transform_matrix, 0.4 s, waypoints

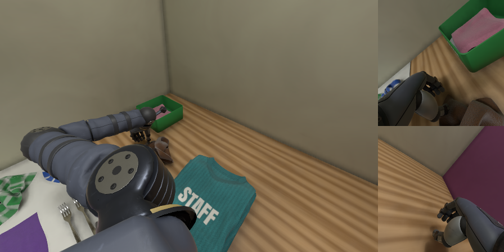R 420 -321 87, 26 -4 -97, 96 -13 26, 28, tips 15 25 124, 21 69 126, 4 68 125, -13 69 122, -28 71 109. L 141 687 45, 3 -7 -100, 40 -91 7, 30, tips 15 -25 124, 21 -69 125, 4 -70 125, -12 -70 121, -27 -71 110. Base. Head 63 39. Camera 89 76 597, 35 69 -63, 89 -45 0
right matrix: 0.137 0.957 0.257 0.420 0.991 -0.130 -0.041 -0.321 -0.006 0.261 -0.965 0.087; gripper: 0.028; thumb: 0.015 0.025 0.124; index: 0.021 0.069 0.126; middle: 0.004 0.068 0.125; ring: -0.013 0.069 0.122; little: -0.028 0.071 0.109
left matrix: 0.914 0.404 0.027 0.141 0.405 -0.912 -0.066 0.687 -0.002 0.071 -0.997 0.045; gripper: 0.030; thumb: 0.015 -0.025 0.124; index: 0.021 -0.069 0.125; middle: 0.004 -0.070 0.125; ring: -0.012 -0.070 0.121; little: -0.027 -0.071 0.110
base: 0.000 0.000 0.000
head: 1.099 0.681

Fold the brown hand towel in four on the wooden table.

right ring: -0.013 0.068 0.122
left matrix: 0.923 0.385 0.025 0.138 0.386 -0.920 -0.066 0.688 -0.002 0.070 -0.998 0.027; thumb: 0.015 -0.024 0.124
